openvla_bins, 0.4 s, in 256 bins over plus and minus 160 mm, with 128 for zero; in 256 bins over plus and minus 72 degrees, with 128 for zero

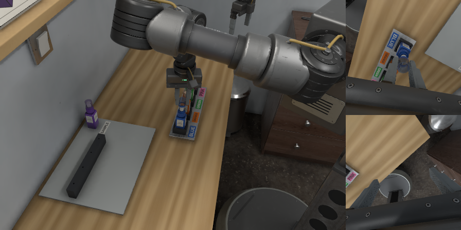R 292 -387 1322, -3 73 68, 68 -49 55, 110. L 32 -48 1025, -3 73 68, -100 0 -5, 23. Base. Camera 815, 3 -73 -68

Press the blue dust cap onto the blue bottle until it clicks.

128 128 128 128 128 128 255 128 139 138 128 128 128 32 128 128 128
